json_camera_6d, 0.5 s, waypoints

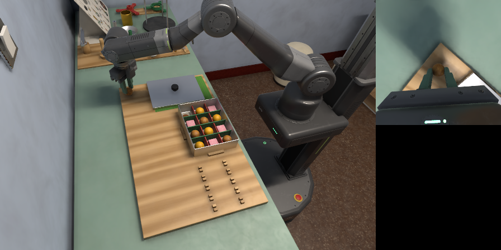R -257 -158 1019, -3 64 77, 48 -67 57, 29. Base. Camera 749, 3 -64 -77
{"arm": {"position": [-0.257, -0.158, 1.019], "rotation": [-0.875, -0.387, 0.290, 0.483, -0.666, 0.569], "gripper": 0.029}, "base": [0.000, 0.000, 0.000]}

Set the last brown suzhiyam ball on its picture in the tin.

{"arm": {"position": [-0.191, -0.175, 0.948], "rotation": [-0.875, -0.388, 0.288, 0.483, -0.665, 0.570], "gripper": 0.028}, "base": [0.000, 0.000, 0.000]}
